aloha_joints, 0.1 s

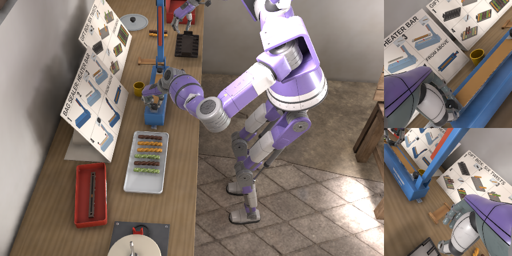R joints -17 64 31 105 83 -54 -25, 372 -452 923, 0 0 -100, 94 35 0, 34, tips 16 22 124, 24 71 125, 6 71 125, -10 40 66. L joints 77 33 -86 100 30 -60 58, 503 33 861, 0 1 -100, -93 36 0, 17, tips 20 -27 124, 24 -59 126, 7 -59 125, -10 -42 57. Torso joints 484. Base. Camera 415 1246 2032, -5 -68 -74, -100 3 4
[1.348, 0.570, -1.496, 1.748, 0.523, -1.039, 1.011, 0.18, 0.020, -0.027, 0.124, 0.024, -0.059, 0.126, 0.007, -0.059, 0.125, -0.010, -0.042, 0.057, -0.298, 1.114, 0.540, 1.829, 1.446, -0.934, -0.443, 0.35, 0.016, 0.022, 0.124, 0.024, 0.071, 0.125, 0.006, 0.071, 0.125, -0.010, 0.040, 0.066, 0.484, 0.000, 0.000, 0.000]

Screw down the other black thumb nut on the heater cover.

[1.359, 0.582, -1.505, 1.742, 0.558, -0.991, 0.946, 0.03, 0.016, -0.061, 0.110, 0.020, -0.039, 0.118, 0.006, -0.046, 0.118, -0.010, -0.042, 0.057, -0.299, 1.114, 0.540, 1.830, 1.445, -0.934, -0.442, 0.35, 0.015, 0.022, 0.124, 0.024, 0.070, 0.125, 0.006, 0.071, 0.125, -0.010, 0.040, 0.066, 0.484, 0.000, 0.000, 0.000]
